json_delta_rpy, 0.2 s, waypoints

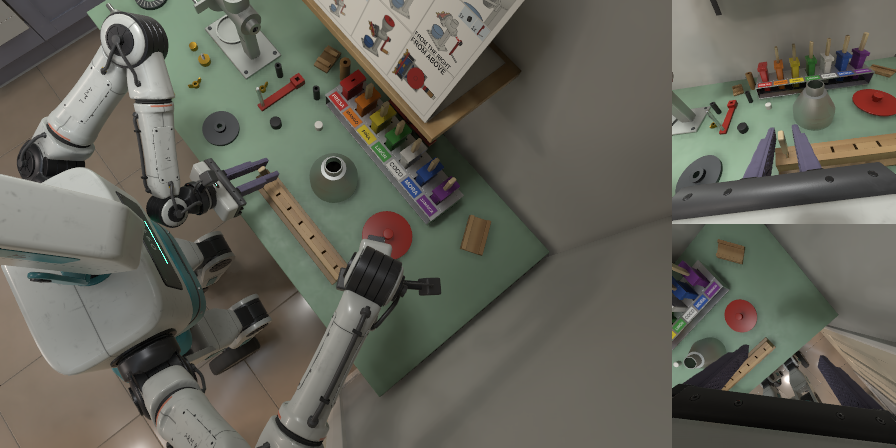R 430 -289 259, 0 0 -100, -71 -70 0, 128. L 411 69 102, 82 10 -56, 12 -99 0, 30. Camera 357 -317 1063, 12 20 -97, 85 -53 0

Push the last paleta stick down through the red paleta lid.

{"right": {"position": {"x": 0.0, "y": 0.3, "z": 0.0}}, "left": {"position": {"x": -0.1, "y": 0.2, "z": 0.0}, "rotation": {"roll": -0.2, "pitch": 0.1, "yaw": 0.0}, "grip": 0.05}}
